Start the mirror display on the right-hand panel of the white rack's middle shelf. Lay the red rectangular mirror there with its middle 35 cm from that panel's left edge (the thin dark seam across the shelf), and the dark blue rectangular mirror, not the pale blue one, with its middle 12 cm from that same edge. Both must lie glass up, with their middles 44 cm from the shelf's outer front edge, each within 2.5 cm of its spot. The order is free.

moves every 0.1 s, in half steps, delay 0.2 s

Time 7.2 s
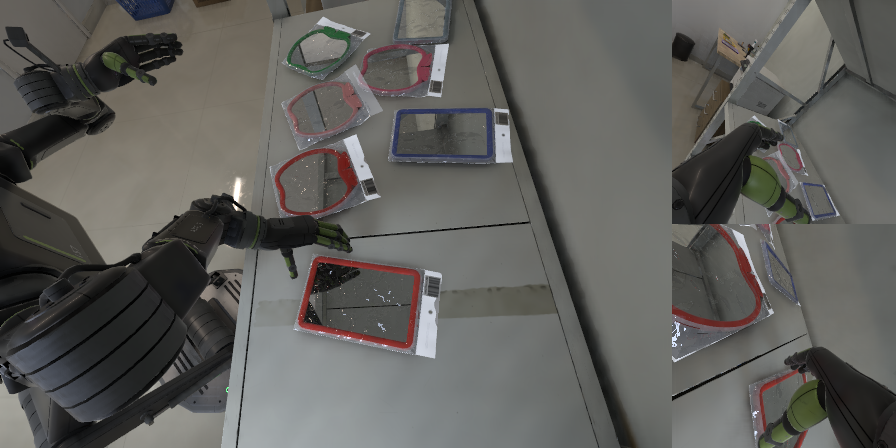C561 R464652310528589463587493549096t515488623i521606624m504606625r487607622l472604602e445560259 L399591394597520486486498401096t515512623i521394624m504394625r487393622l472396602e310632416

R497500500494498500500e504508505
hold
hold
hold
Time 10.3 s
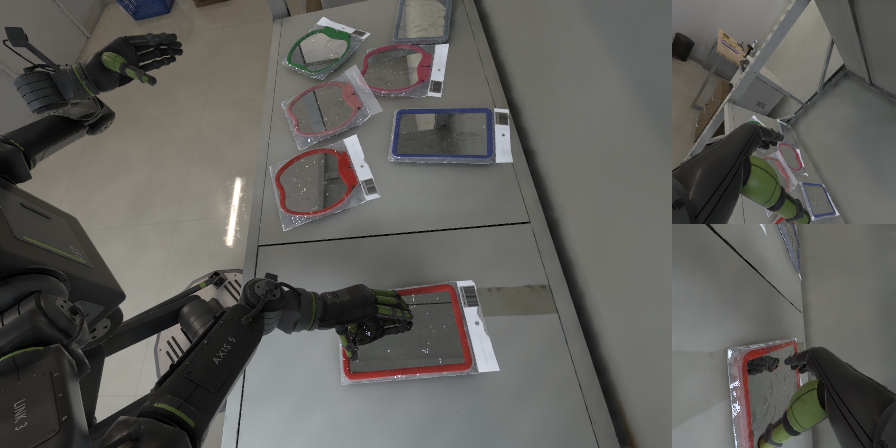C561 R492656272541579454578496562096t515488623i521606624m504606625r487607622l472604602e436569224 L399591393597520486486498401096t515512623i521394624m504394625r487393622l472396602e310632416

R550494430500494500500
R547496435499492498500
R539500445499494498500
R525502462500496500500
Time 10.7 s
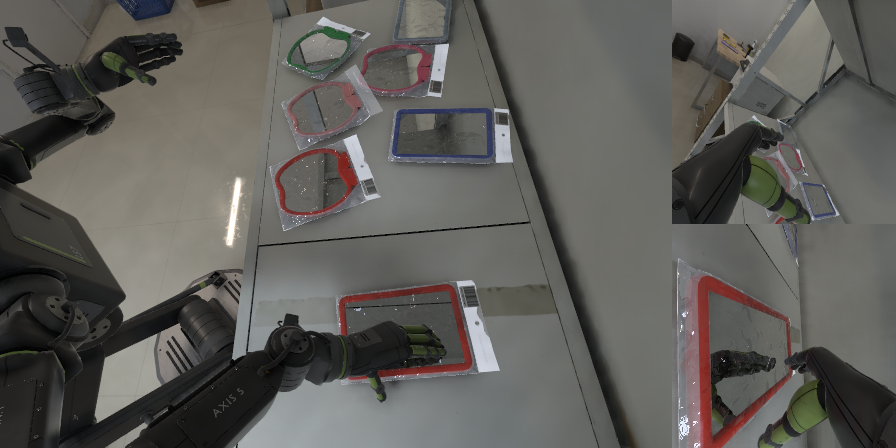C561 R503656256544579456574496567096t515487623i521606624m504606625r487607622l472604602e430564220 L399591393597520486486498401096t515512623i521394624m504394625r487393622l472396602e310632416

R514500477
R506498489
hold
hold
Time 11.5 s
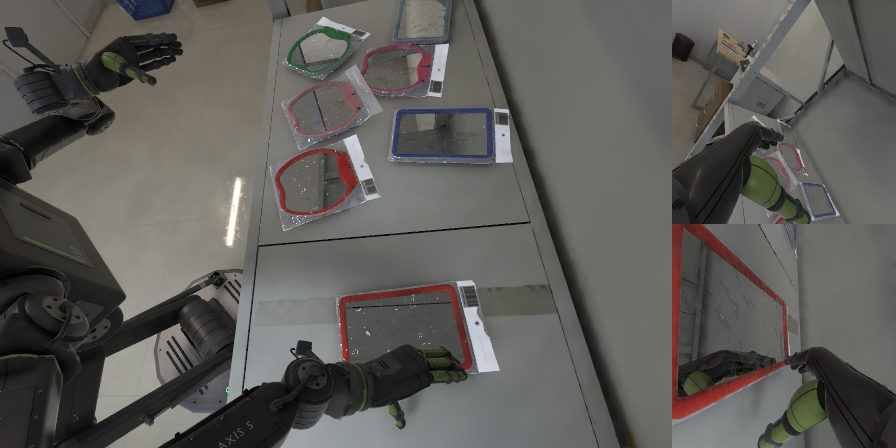C561 R508655250545579458572496569096t515488623i521606624m504606625r487607622l472604602e428564218 L399591393597520486486498401096t515512623i521394624m504394625r487393622l472396602e310632416

R441480575504502505500e504472526
R439492579504502505500
R440498581505502506500
R440498581505500506500
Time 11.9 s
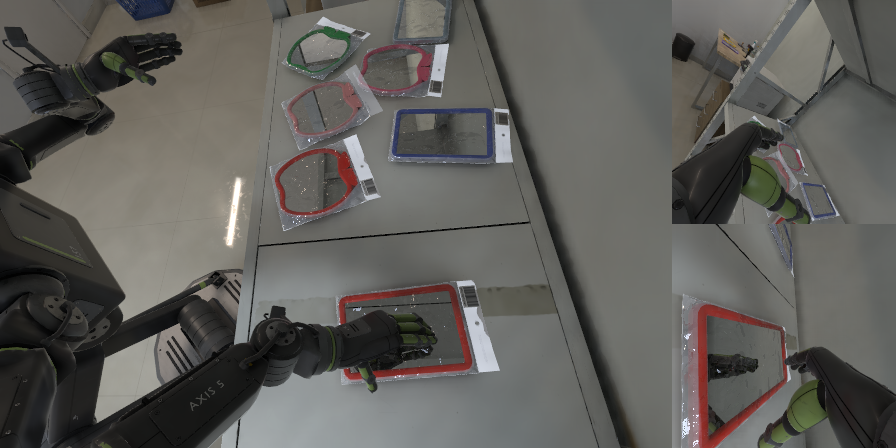C561 R497650264542581460573495568096t515488623i521606624m504606625r487607622l472604602e427558221 L399591393597519486487498401096t515512623i521394624m504394625r487393622l472396602e310632416

R441500578504500505500e528514523
R442508574504502505500e536520529
R453524559e542536527
R472538538e540546521
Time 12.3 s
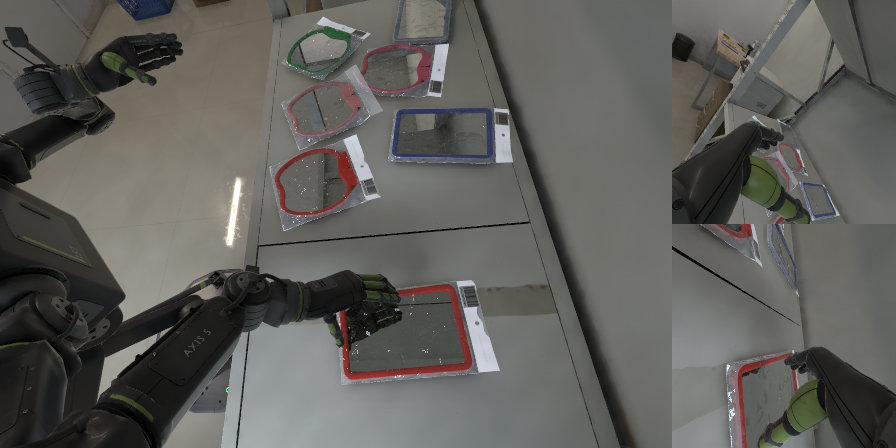C561 R484651282539584462574496567096t515488623i521606624m504606625r487607622l472604602e432560226 L399591393597520486486498401096t515512623i521394624m504394625r487393622l472396602e310632416

R487538519e530540513
R495526507e517526507
R498514501e508514503
R497508500
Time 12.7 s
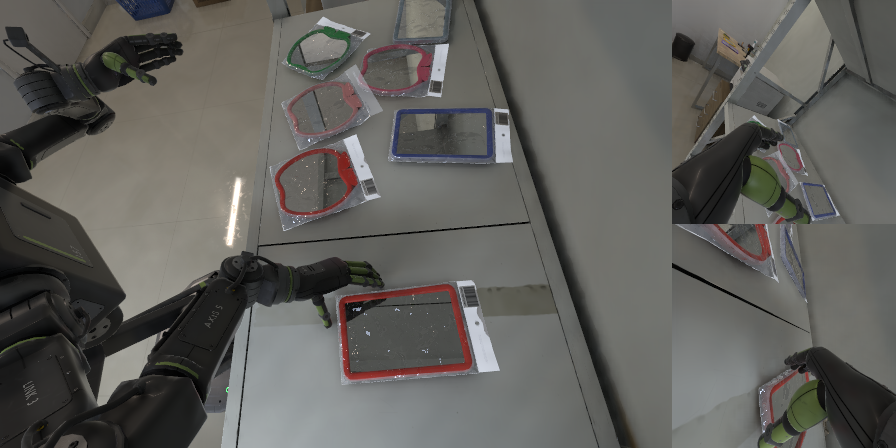C561 R479658289538585463574496567096t515488623i521606624m504606625r487607622l472604602e440568231 L399591393597520486486498401096t515512623i521394624m504394625r487393622l472396602e310632416

R498502501
R498502501
hold
hold
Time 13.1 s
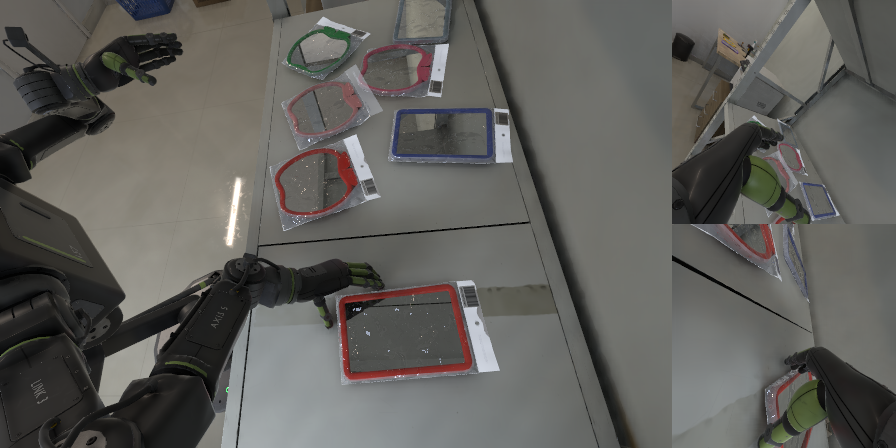C561 R479660289538585463574496567096t515488623i521606624m504606625r487607622l472604602e441570232 L399591393597520486486498401096t515512623i521394624m504394625r487393622l472396602e310632416

hold
R505498496500498500500
R515500490
R521500479
R529498467
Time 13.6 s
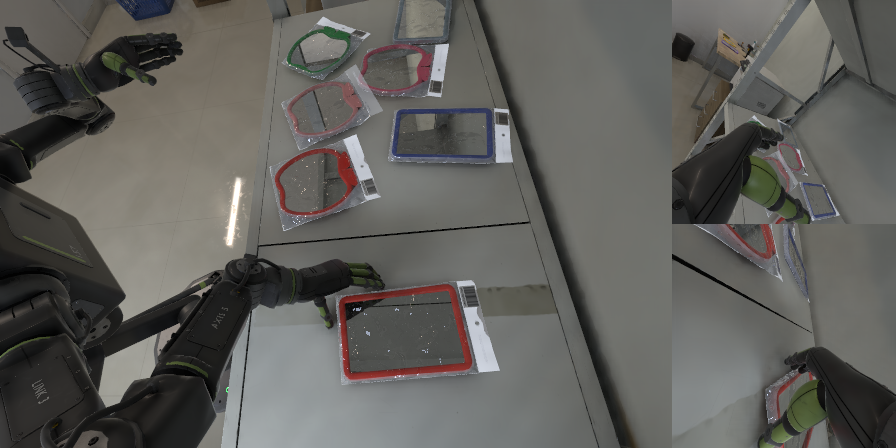C561 R479661289538585463574496567096t515488623i521606624m504606625r487607622l472604602e441570231 L399591393597520486486498401096t515512623i521394624m504394625r487393622l472396602e310632416

R537498454499502498500e482488479
R542498445499504498500e480482483
R544496438e478480484
R546496437499504498500t500501500e480482486
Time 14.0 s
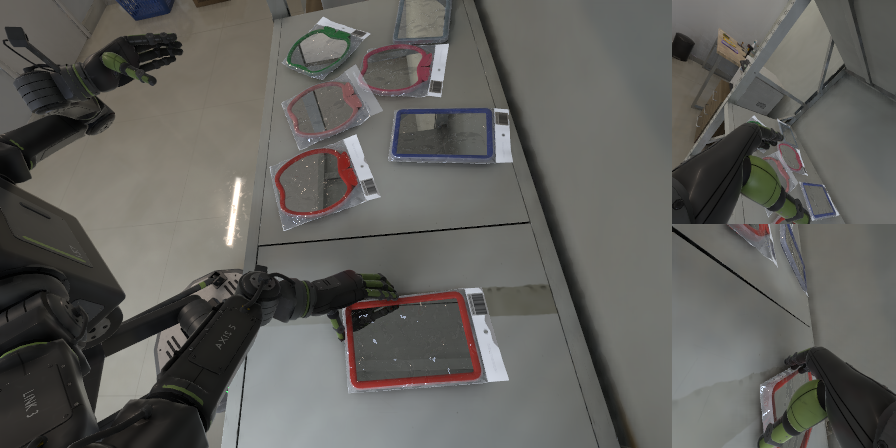C561 R486661282538585463574496567096t515487623i521606624m504607625r487607622l472604602e438569227 L399591393597520486486498401096t515512623i521394624m504394625r487393622l472396602e310632416

R547498435e485488489
R548498437500504497500e488490492
R548496437500504497500e489494491
R545498439500504500500
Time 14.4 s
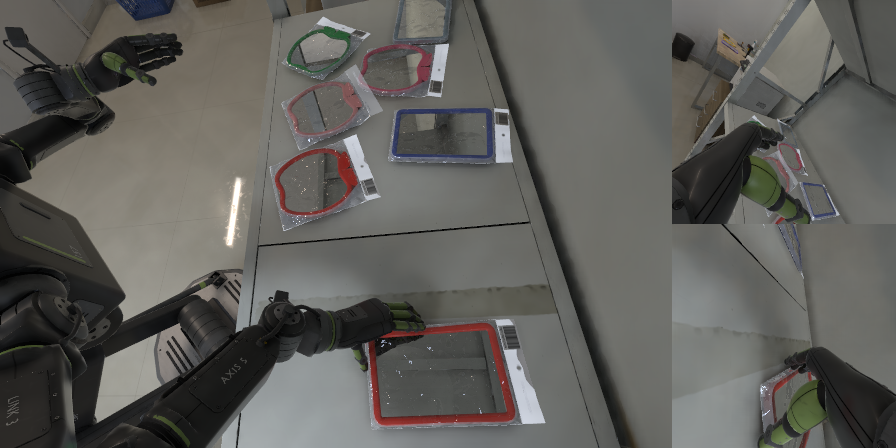C561 R496661268537584461576497565096t515488623i521606624m504607625r487607622l472604602e434565224 L399591393597520486486498401096t515512623i521394624m504394625r487393622l472396602e310632416

R538498446500504500500
R533496456
R522496470499502498500
R511498482m499499500
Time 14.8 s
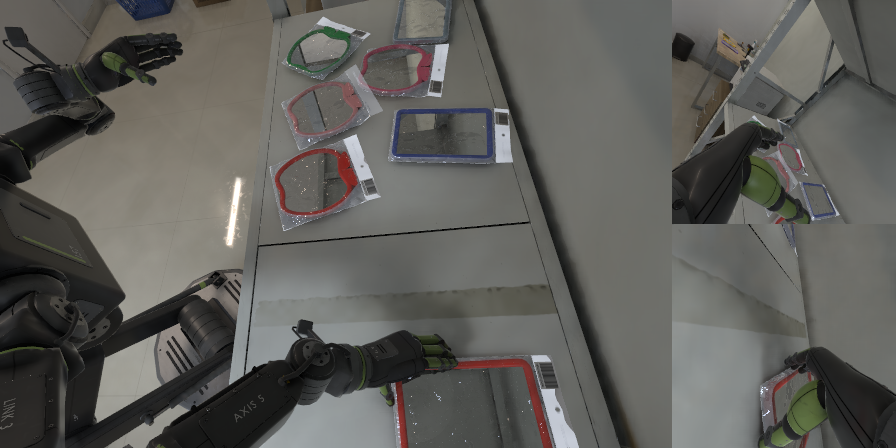C561 R506661255537584460577496563096t515488623i521606624m504607625r487607622l472604602e432565222 L399591393597520486486498401096t515512623i521394624m504394625r487393622l472396602e310632416

R505498490m500499500
hold
hold
hold
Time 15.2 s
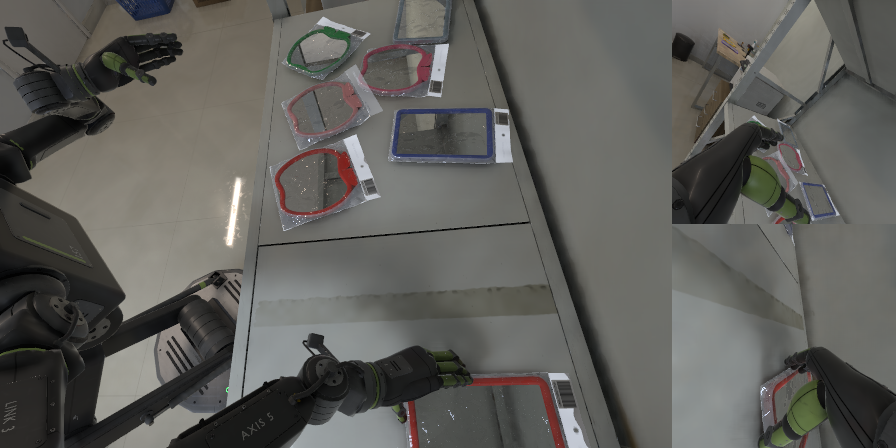C561 R510661250537584460578496562096t515488623i521606624m504606625r487607622l472604602e432565221 L399591393597520486486498401096t515512623i521394624m504394625r487393622l472396602e310632416

hold
hold
R498498504
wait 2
Rt501501500
hold
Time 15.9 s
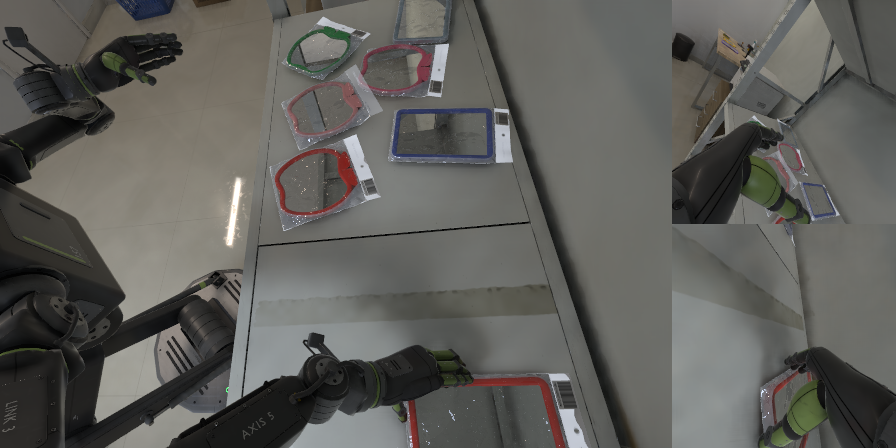C561 R510661250537584459578496562096t515488623i521606624m504606625r487607622l472604602e432565222 L399591393597520486486498401096t515512623i521394624m504394625r487393622l472396602e310632416

Rt501502500
Rt501503500
Rt501504501
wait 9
Rt502502500
hold
hold
Rt502502501
hold
hold
hold
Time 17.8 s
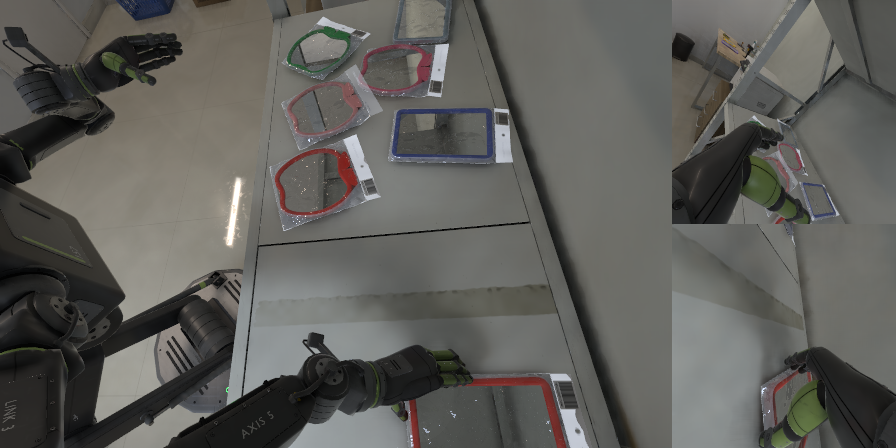C561 R510661250536584459578496562096t515491623i521606624m504606625r487607622l472604602e432565222 L399591393597520486486498401096t515512623i521394624m504394625r487393622l472396602e310632416

hold
Rt502501500
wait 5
Rt502502501
hold
hold
Rt502501500
hold
hold
hold
hold
Rt503502501
Rt503501500
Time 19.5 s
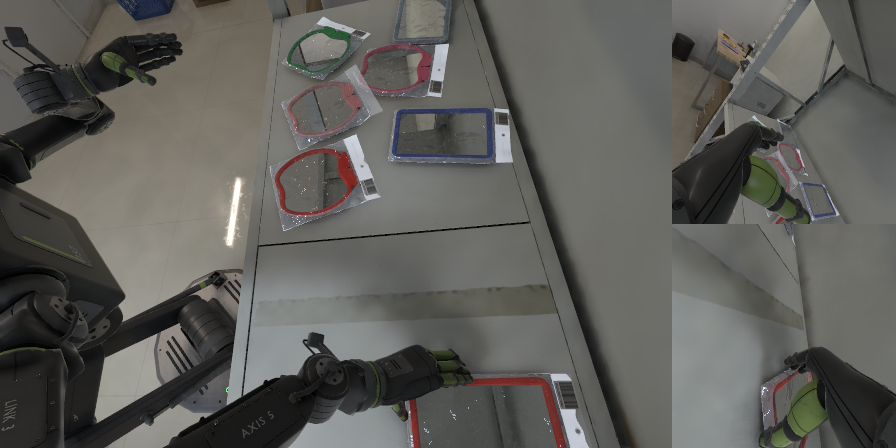C561 R510661250536584459578496562096t515491623i521606624m504606625r487607622l472604602e432565222 L399591393597520486486498401096t515512623i521394624m504394625r487393622l472396602e310632416

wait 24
R495486507502498496500
R490470516504494489500
R486448533506490482500t499498501
R481432548506488476500t498497500
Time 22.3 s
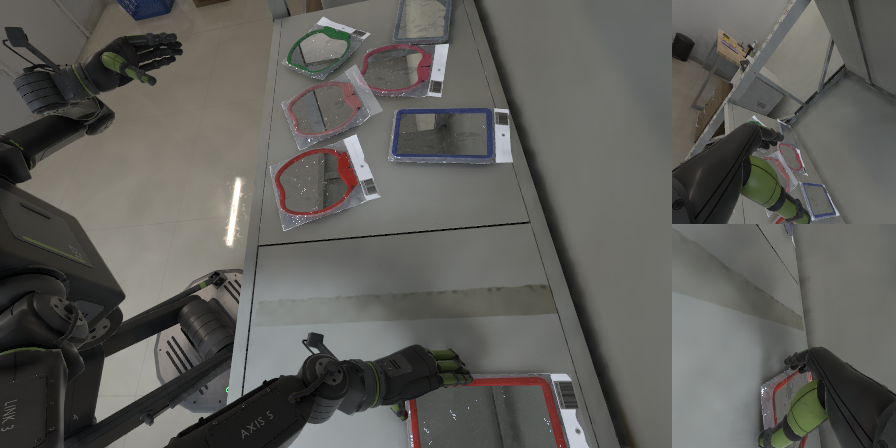C561 R510660251537584460578496563096t517491623i521606624m504606625r487607622l472604602e432565221 L399591393597520486486498401096t515512623i521394624m504394625r487393622l472396602e310632416

R478430564508486472500e476498478
R482440577509484471500t499499500
R488452587510486472500t499500500
R493464593512488474500
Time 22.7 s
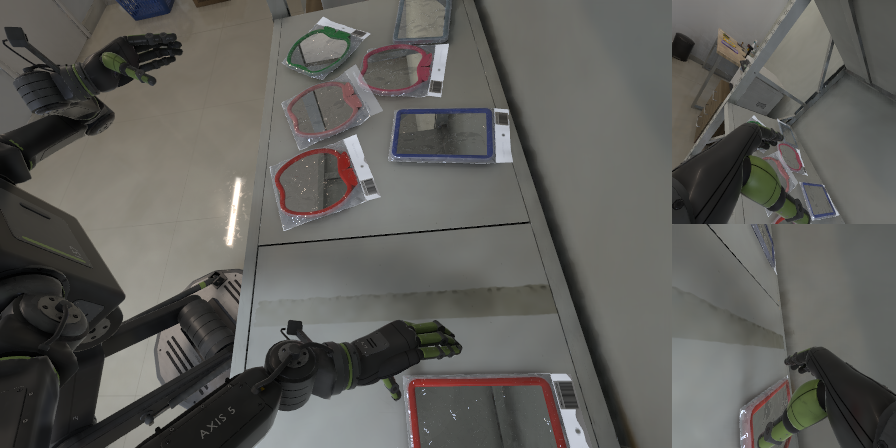C561 R507647261554578468570480569096t516488623i521606624m504606625r487607622l472604602e426564216 L399591393597519486486498401096t515512623i521394624m504394625r487393622l472396602e310632416

R497480598512488477500
R501490602513488478500
R505498604511488482500
R510500600511490485500
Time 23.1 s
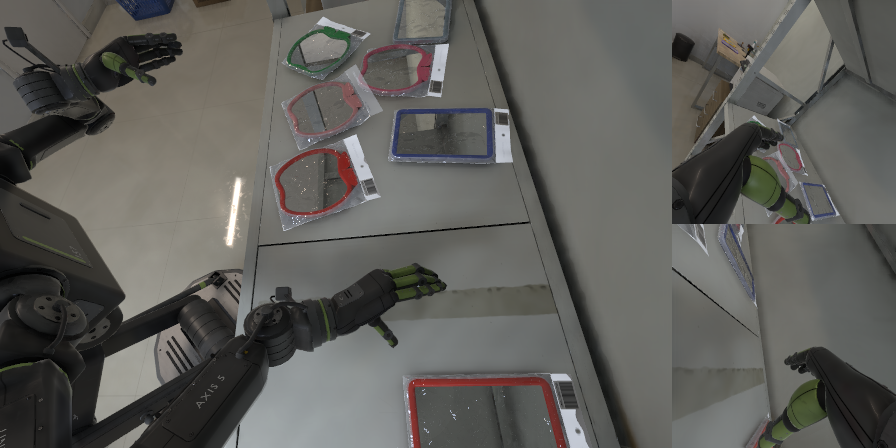C561 R506639282571567481557461573096t515488623i521606624m504606625r487607622l472604602e430575213 L399591393597520486486498401096t515512623i521394624m504394625r487393622l472396602e310632416

R514502596506490489500e522684534
R517498599502490493500e521658561
R518490603493486498500
R515484606486484502500
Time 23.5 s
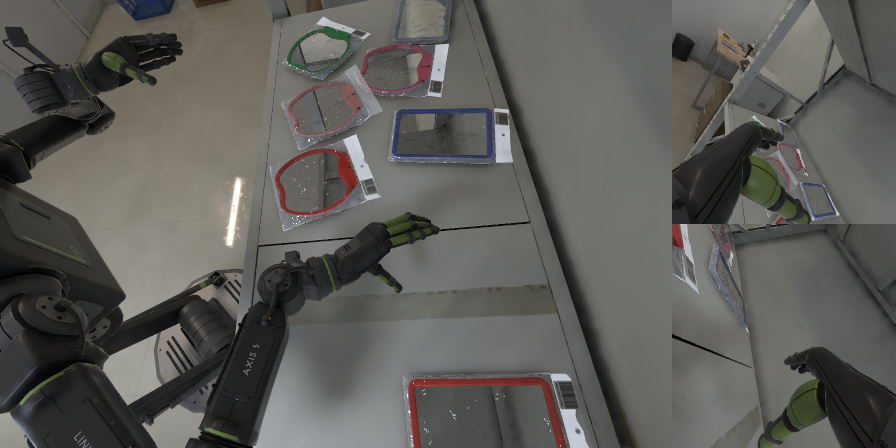C561 R509639303579561491547451573096t515488623i521606624m504606625r487607622l472604602e437611217 L399591393597520486486498401096t515512623i521394624m504394625r487393622l472396602e310632416

R511482604480484504500
R510482603478484506500
R507484603478484506500
R507488603478484506500
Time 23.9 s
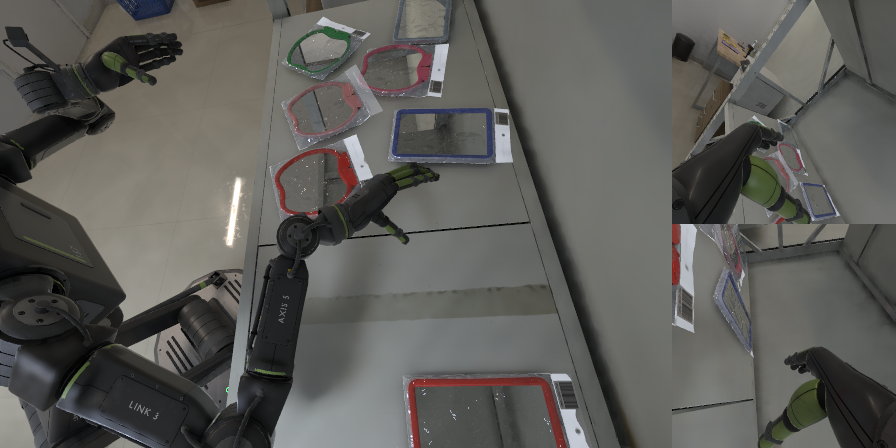C561 R512637326579561492540459582096t515488623i521606624m504606625r487607622l472604602e444629237 L399591394597520486487498401096t515512623i521394624m504394625r487393622l472396602e310632416

R505490604478484506500
R505490604480486504500
R504494602481486503500
R504498602481486503500
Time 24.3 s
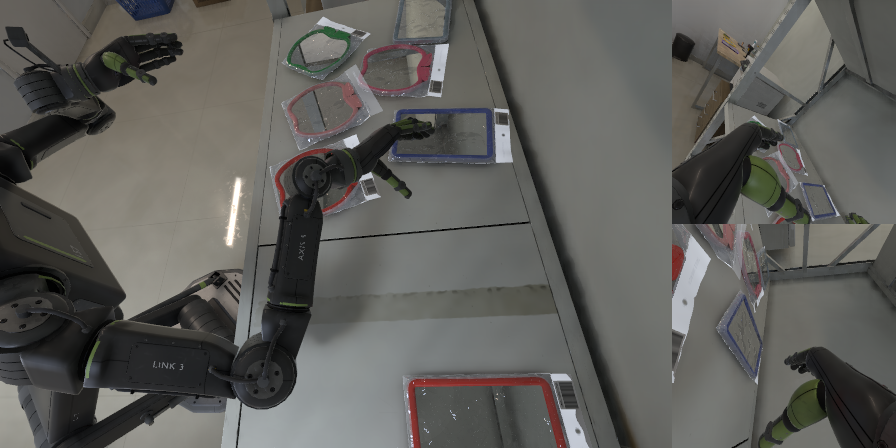C561 R514635349577564491531475592096t515488623i521606624m504606625r487607622l472604602e450629261 L399591394597520486487498401096t515512623i521394624m504394625r487393622l472396602e311632416

R506500601481488503500
R506500601481488503500
R505500597483488502500
R506502590486490502500
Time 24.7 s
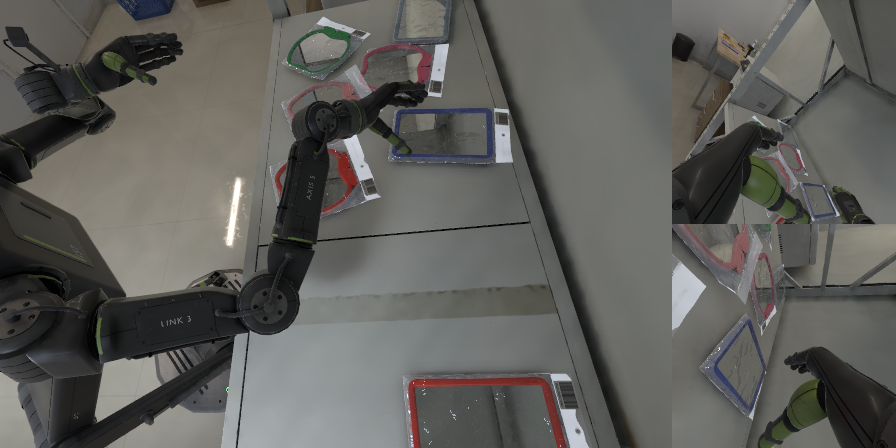C561 R515635372576564489523490597096t515488623i521606624m504606625r487607622l472604602e450624285 L399591394597520486487498401096t515512623i521394624m504394625r487393622l472396602e311632416

R505502573489492502500
R505502554491494502500e462446575
R505500530494496500500e471460552
R505496512e482476529
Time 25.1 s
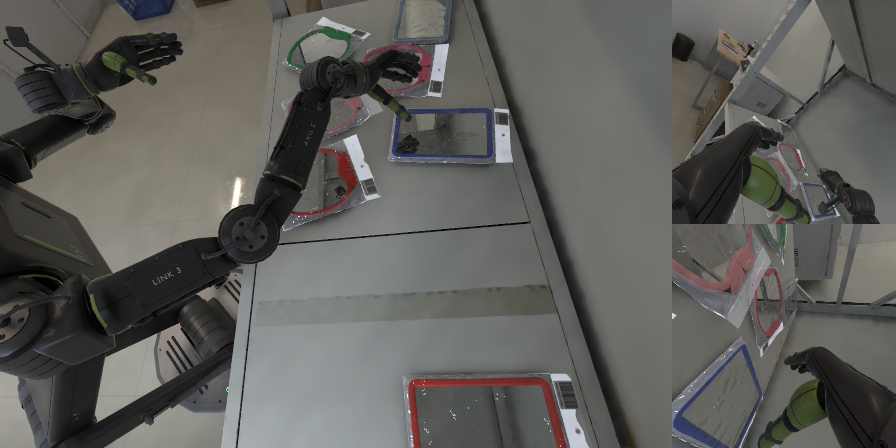C561 R516636392575565486515503599096t515488623i521606624m504606625r487607622l472604602e443613309 L399591394597520486487498401096t515512623i521394624m504394625r487393622l472396602e311632416

R503498503
hold
hold
hold
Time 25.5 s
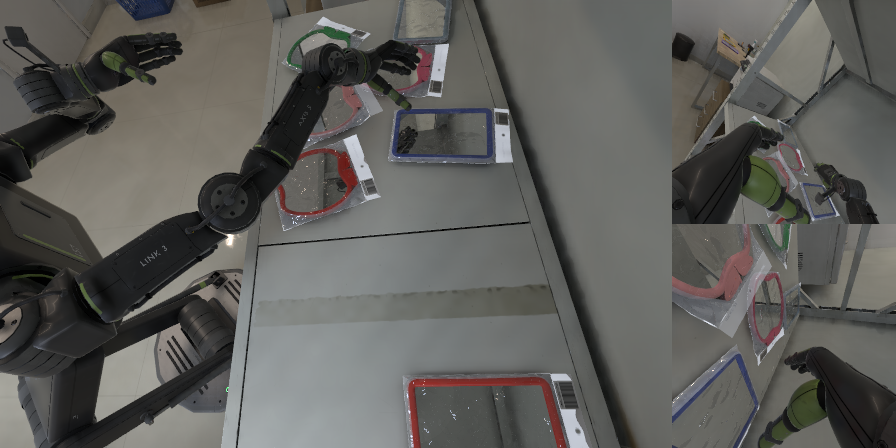C561 R516636397575564486513506599096t515488623i521606624m504606625r487607622l472604602e438607317 L399591394597519486486498401096t515512623i521394624m504394625r487393622l472396602e310632416

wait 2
R499498496
R499498493
R499498493
hold
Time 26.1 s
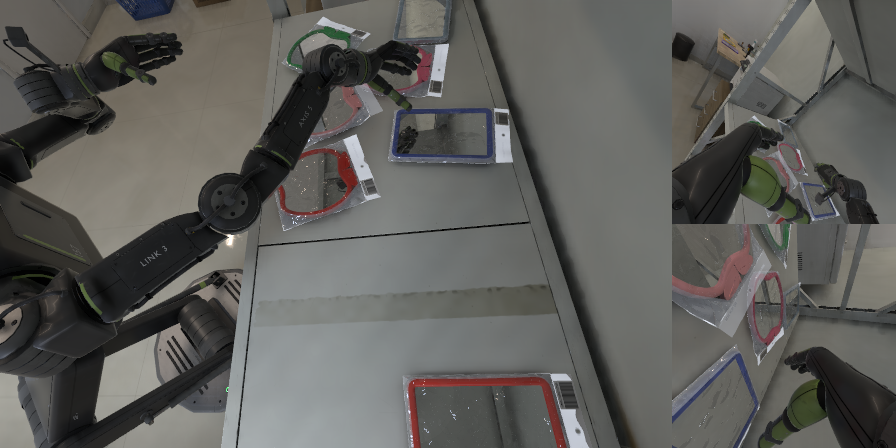C561 R517636397575564486513506599096t515488623i521606624m504606625r487607622l472604602e439607316 L399591394597519486486498401096t515512623i521394624m504394625r487393622l472396602e310632416

hold
hold
R497504497e497506503 L499504498e500508500
R497518497e497520503 L499518498e500520500
R497534497e497534503 L500534497e500536500
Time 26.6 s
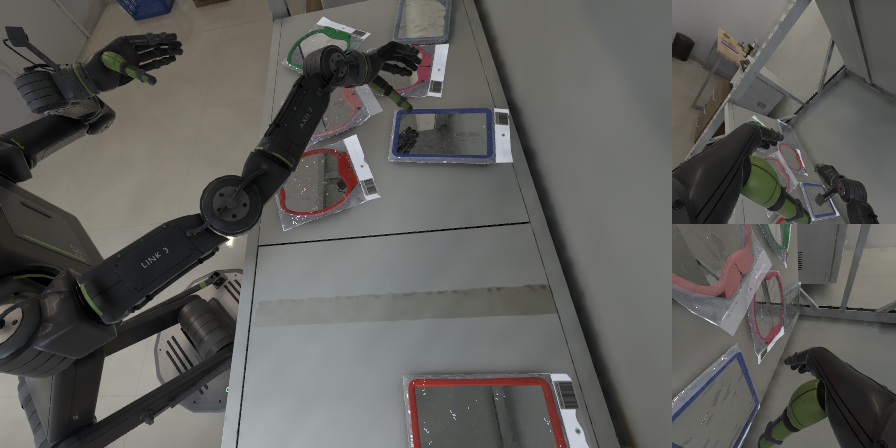C561 R517636397575564486513506599096t515488623i521606624m504606625r487607622l472604602e439608316 L399591394597519486486498401096t515512623i521394624m504394625r487393622l472396602e310632416

R499546498e497542503 L500546497e496546498
R499548498e497544503 L499548498e495548497
R497542497e498542501 L499542498e496544498
R497536497e498538501 L499536498e500540500
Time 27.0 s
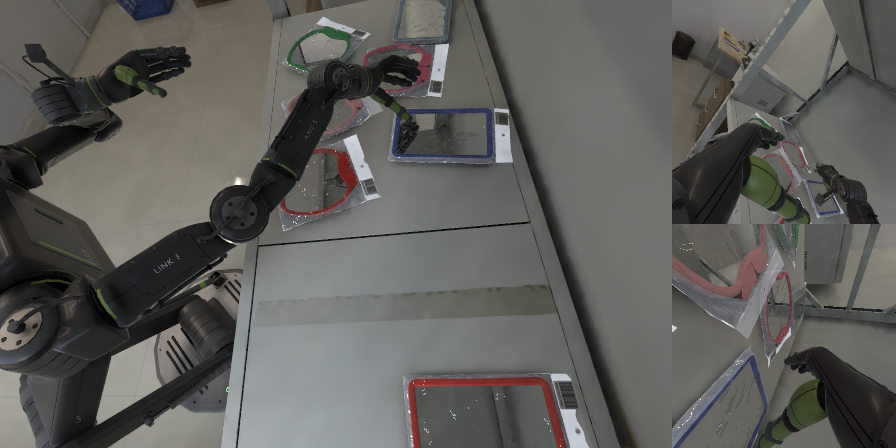C561 R517645397575564486513506599096t515488623i521606624m504606625r487607622l472604602e439614316 L399600394597520486486498401096t515512623i521394624m504394625r487393622l472396602e310639416

R500532497e500536503 L499534498e501538502
R499536498e498538504 L499538498e501540502
R499534498e498540504 L499534498e504538502
R499522498e500530503 L499522498e508528503
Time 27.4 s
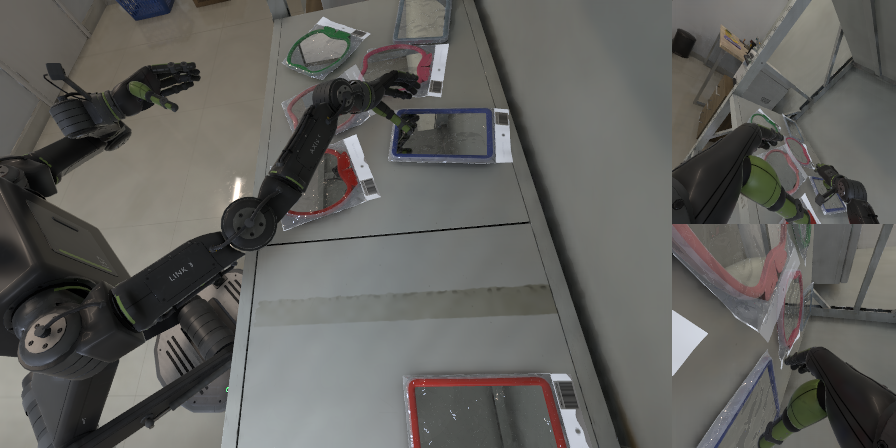C561 R517654397575564486513506599096t515488623i521606624m504606625r487607622l472604602e439624316 L399609394597519486486498401096t515512623i521394624m504394625r487393622l472396602e309648416

Re498512501
hold
hold
hold
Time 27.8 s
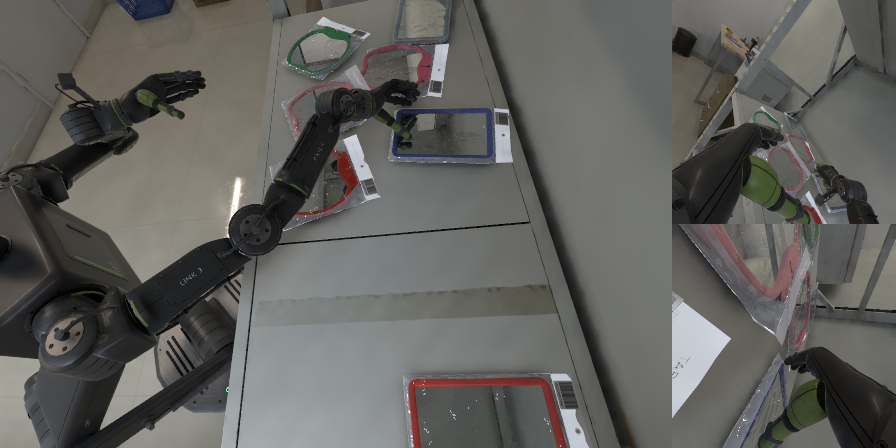C561 R517658397575564486513506599096t515488623i521606624m504606625r487607622l472604602e439630316 L399613394597519486486498401096t515512623i521394624m504394625r487393622l472396602e311654416

hold
hold
hold
Re503488497
R497498497
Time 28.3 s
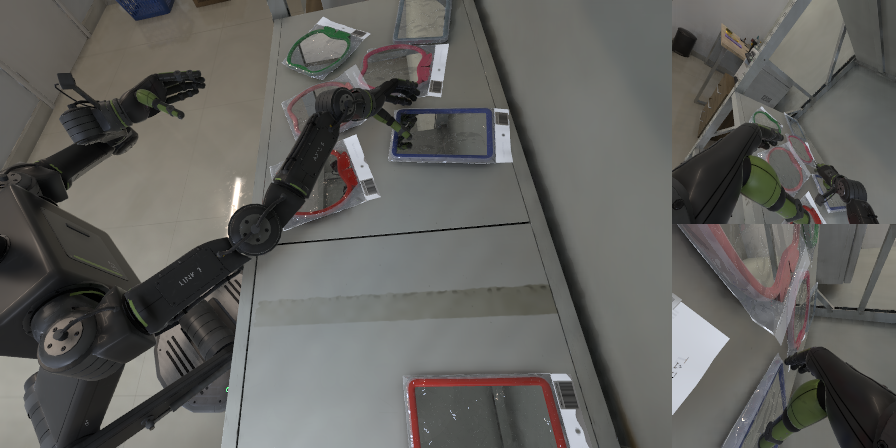C561 R517658397575564486513506599096t515488623i521606624m504606625r487607622l472604602e439630316 L399613394597519486486498401096t515512623i521394624m504394625r487393622l472396602e310654416

Re507482496
hold
R500498497e502484499
hold
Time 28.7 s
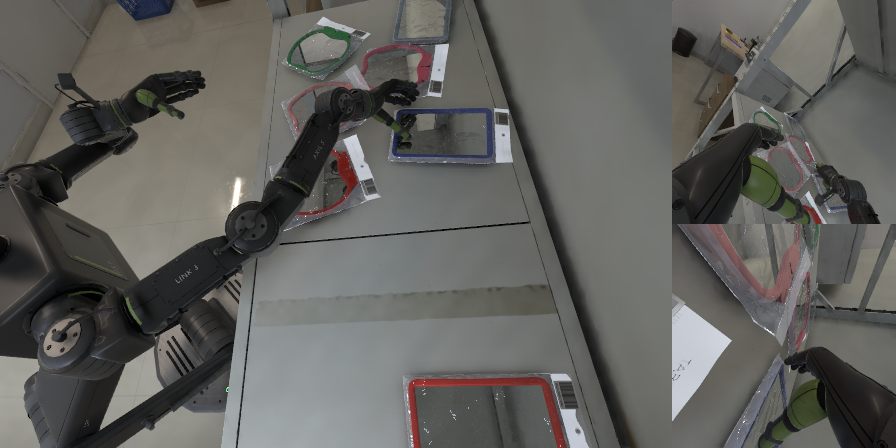C561 R517658397576564486513506599096t515488623i521606624m504606625r487607622l472604602e440627315 L399613394597520486486498401096t515512623i521394624m504394625r487393622l472396602e310654416

hold
hold
hold
R502498493
R507500486498500501500
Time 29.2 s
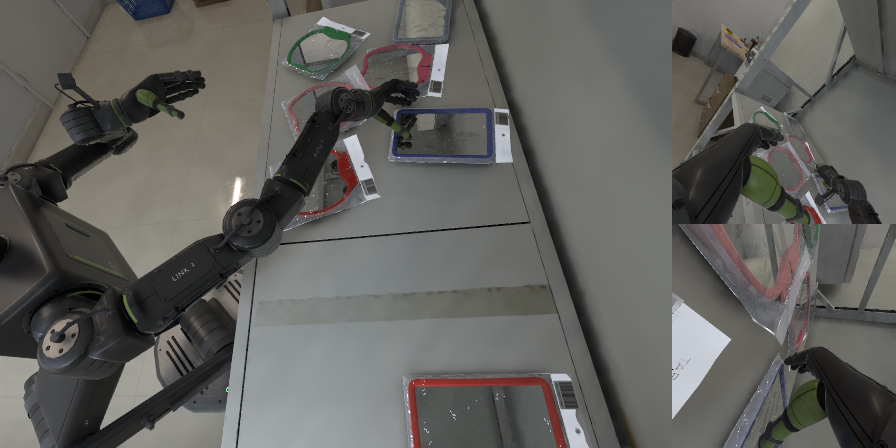C561 R517658397575564486513506599096t515488623i521606624m504606625r487607622l472604602e441625314 L399613394597519486486498401096t515512623i521394624m504394625r487393622l472396602e310654416

R512502484498502501500
R514504485
R508502485
R503502482
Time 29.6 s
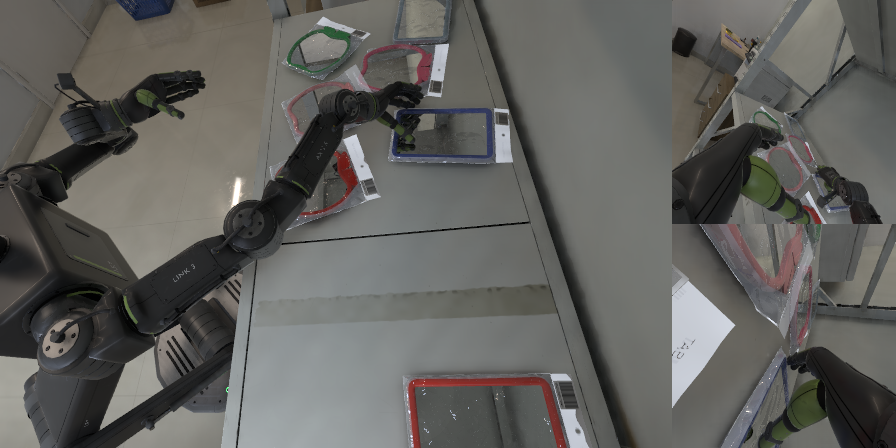C561 R519659394575564485514506599096t515488623i521606624m504606625r487607622l472604602e441625314 L399613394597520486486498401096t515512623i521394624m504394625r487393622l472396602e310654416

R498502467500502500500
R496502450
R496502432500502503500t501500500i501498501
R496502419
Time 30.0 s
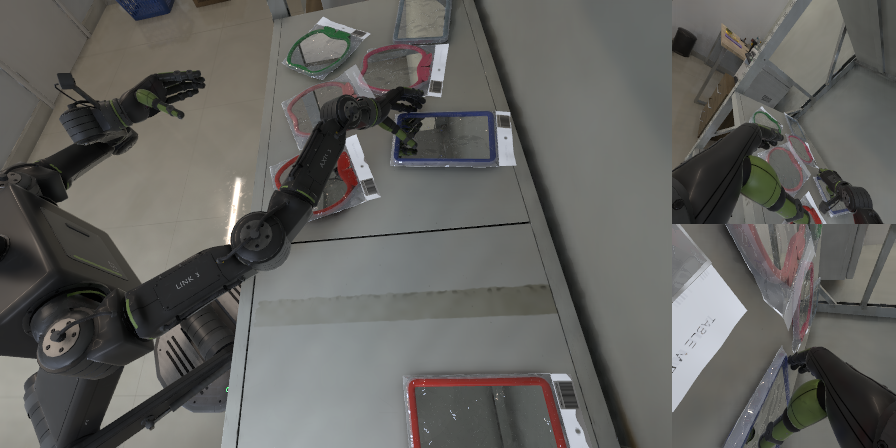C561 R519659390575564485515506599096t514488623i521607624m504606625r487607622l472604602e445627308 L399613394597519486486498401096t515512623i521394624m504394625r487393622l472396602e310654416

R496502410500502503500
R497504408500504503500
R494502407500504503500t502500500
R494504407498504504500i501497501
